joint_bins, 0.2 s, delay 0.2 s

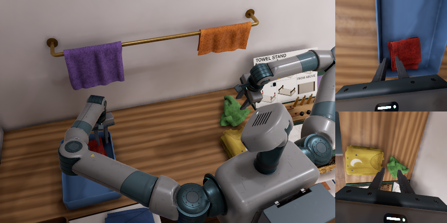R joints 115 54 -97 139 -90 89 4, 484 -248 1072, 34 -6 -94, 93 -16 34, 46. L joints 93 46 -106 79 92 -79 33, 691 389 881, 0 6 -100, 1 100 6, 30. Torso joints 688. Base. Camera -296 489 2099, 62 -29 -73, -42 -91 0

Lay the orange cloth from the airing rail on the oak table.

128 128 128 128 128 128 128 92 136 133 128 132 133 123 118 59 129 128 128 128
